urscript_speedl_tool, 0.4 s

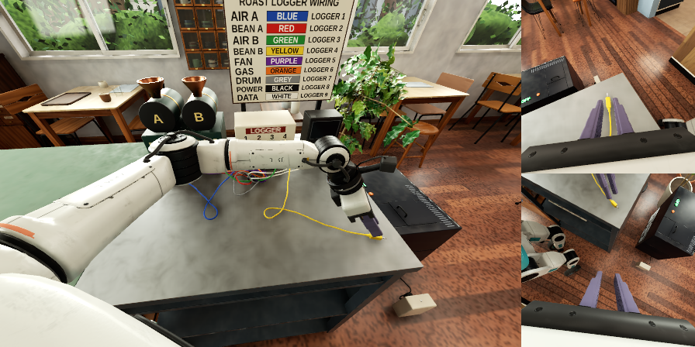R 463 279 -1, -11 97 23, 89 0 45, 29. L 295 411 274, 60 79 -12, -20 -1 -98, 23. Base. Head 23 40. Camera 1301, 0 64 76, 100 0 0

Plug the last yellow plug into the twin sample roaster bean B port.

speedl(in_tool([0.000, 0.000, 0.000, 0.00, 0.00, 0.00]), a=5) # right
rq_move(198) # right
speedl(in_tool([-0.020, 0.000, 0.073, 0.00, 0.00, 0.00]), a=5) # left
rq_move(210) # left
set_base([0.000, 0.000, 0.000])
set_head([0.00, 0.00])
